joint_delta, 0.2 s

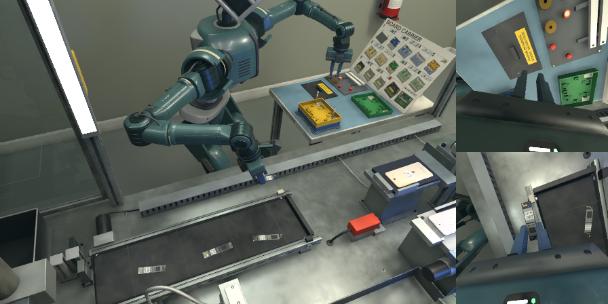R joints 107 103 -104 121 -84 76 -23, 345 -418 102, 25 22 -94, 64 -77 0, 19. L joints 101 72 -104 108 93 -85 -42, 420 357 83, 0 -1 -100, 98 21 0, 20. Torso joints 346. Base. Camera 555 -1099 894, -31 65 -69, 90 43 -1

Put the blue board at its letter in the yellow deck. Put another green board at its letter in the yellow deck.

R485424509537490473604494 L477534504431487513333500 B500500500
